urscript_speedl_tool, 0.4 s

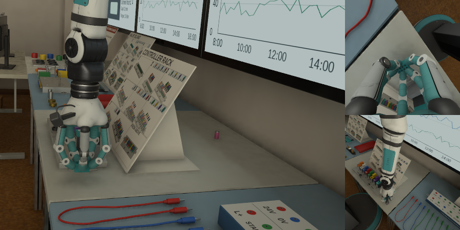R -169 336 864, 1 100 0, -26 0 97, 11, tips 0 -15 146, 22 -7 146, 7 11 145, -7 11 146, -20 -6 145. Base. Camera 1160, 2 24 97, 100 -9 0

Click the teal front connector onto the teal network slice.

speedl(in_tool([-0.001, 0.007, -0.015, 0.00, 0.00, 0.00]), a=5)
rq_move(255)
set_thumb([0.000, 0.000, 0.000])
set_index([0.000, 0.000, 0.000])
set_middle([0.000, 0.000, 0.000])
set_ring([0.000, 0.000, 0.000])
set_little([0.000, 0.000, 0.000])
set_base([0.000, 0.000, 0.000])
